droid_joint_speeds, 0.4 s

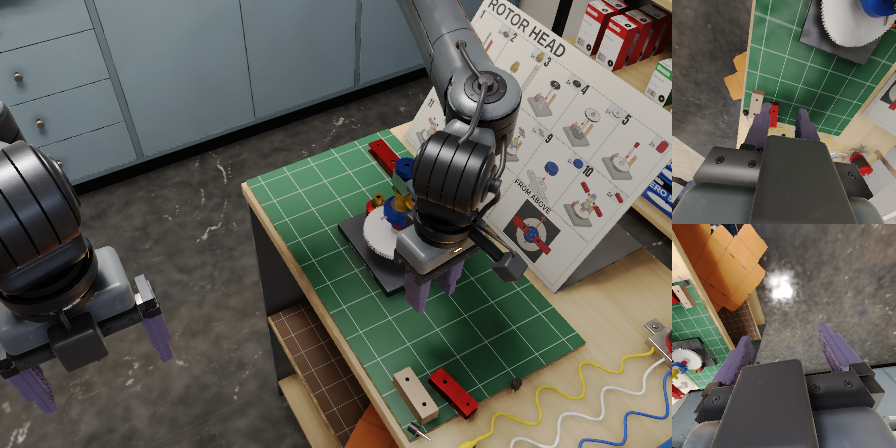R joints -17 7 -18 119 7 -101 13, 313 -168 1127, 0 0 -100, 0 -100 0, 94. L joints -12 13 -11 94 -43 -76 -118, 309 204 986, -1 1 -100, -11 99 1, 37. Torso joints 785. Base. Camera 644 -109 1619, -58 31 -75, 48 88 0

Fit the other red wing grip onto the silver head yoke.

[0.00, 0.00, 0.00, 0.00, 0.00, 0.00, 0.00, 0.00, 0.64, -0.04, -0.35, -1.04, 0.55, 0.45, -0.20, 0.60, 0.000, 0.000, 0.000, 0.000]
